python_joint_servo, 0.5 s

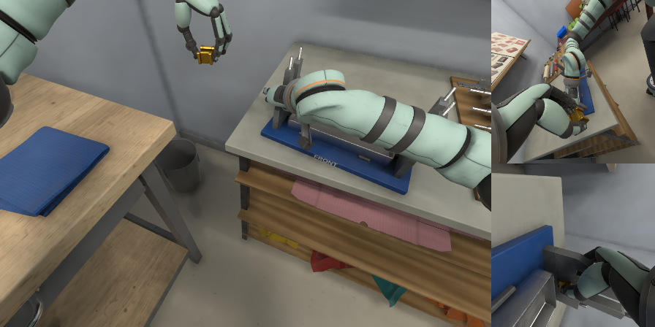R joints 83 47 -57 99 51 -75 20, 690 -99 57, 65 -39 -65, 52 86 0, 27, tips 11 24 104, 18 56 106, 4 72 105. L joints 110 39 -51 50 151 -116 -16, 628 68 208, 0 0 -100, 13 99 0, 20, tips 13 -23 104, 18 -55 105, 3 -55 105. Torso joints 122. Base. Head 0 34. Camera 236 -1 396, 62 0 -79, 0 -100 0
right.servo_j([1.451, 0.827, -0.987, 1.730, 0.891, -1.313, 0.343])
right.gripper.move(0.027)
right.move_thumb(0.011, 0.024, 0.104)
right.move_index(0.018, 0.056, 0.106)
right.move_middle(0.004, 0.072, 0.105)
left.servo_j([1.926, 0.689, -0.883, 0.878, 2.641, -2.029, -0.277])
left.gripper.move(0.020)
left.move_thumb(0.013, -0.023, 0.104)
left.move_index(0.018, -0.055, 0.105)
left.move_middle(0.003, -0.055, 0.105)
torso.move(0.122)
base.move(0.000, 0.000, 0.000)
head.move(0.000, 0.601)

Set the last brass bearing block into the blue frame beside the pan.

right.servo_j([1.455, 0.825, -0.988, 1.734, 0.896, -1.322, 0.346])
right.gripper.move(0.030)
right.move_thumb(0.011, 0.023, 0.104)
right.move_index(0.018, 0.057, 0.106)
right.move_middle(0.004, 0.074, 0.105)
left.servo_j([1.927, 0.691, -0.883, 0.882, 2.642, -2.029, -0.274])
left.gripper.move(0.005)
left.move_thumb(0.015, -0.043, 0.097)
left.move_index(0.017, -0.042, 0.101)
left.move_middle(0.004, -0.048, 0.103)
